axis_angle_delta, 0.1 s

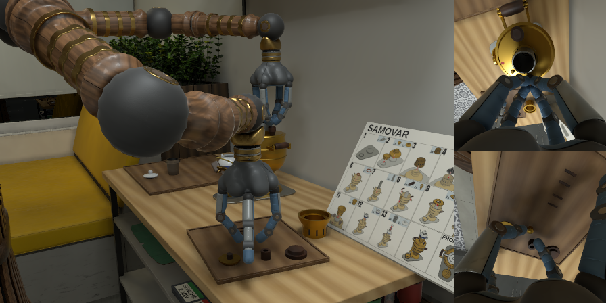R 483 -368 51, 0 0 -100, 86 -51 0, 27, tips 0 -24 179, 146 0 157, 0 23 178, -146 0 157. L 767 -33 253, 0 0 -100, 86 51 0, 7, tips 0 13 179, 13 0 179, 0 -13 179, -13 0 179. Base. Camera 38 -1150 451, 44 87 -22, 89 -46 -4

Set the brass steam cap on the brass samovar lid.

right position: 0.0 0.0 0.0; gripper: 2.8; thumb: 0.0 0.0 0.0; index: 0.0 0.0 0.0; middle: 0.0 0.1 0.0; ring: 0.0 0.0 0.0
left position: 0.0 0.0 0.0; rotation: 0.00 0.00 1.00 23.0; gripper: 0.6; thumb: 0.0 -0.1 0.0; index: 0.0 0.0 0.0; middle: 0.0 0.1 -0.1; ring: 0.1 0.0 0.0
